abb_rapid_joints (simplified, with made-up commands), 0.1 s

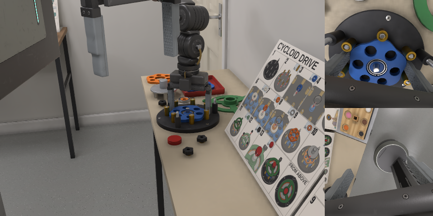R joints 145 28 -122 130 -58 35 -131, 395 -203 378, 0 0 -100, -66 -76 0, 110. L joints 86 61 -117 106 -61 -10 27, 424 435 30, 0 0 -100, 96 -28 0, 108. Torso joints 795. Base. Camera 491 -701 511, -12 91 -38, 99 11 -5
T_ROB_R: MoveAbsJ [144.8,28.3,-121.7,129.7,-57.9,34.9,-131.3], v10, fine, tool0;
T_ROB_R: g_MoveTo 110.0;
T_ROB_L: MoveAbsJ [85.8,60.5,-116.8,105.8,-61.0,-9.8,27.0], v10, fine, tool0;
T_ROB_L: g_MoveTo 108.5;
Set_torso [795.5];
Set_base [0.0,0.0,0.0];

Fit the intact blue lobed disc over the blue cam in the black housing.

T_ROB_L: MoveAbsJ [85.4,60.4,-116.8,105.6,-60.7,-9.9,26.9], v30, fine, tool0;
T_ROB_L: g_MoveTo 98.8;
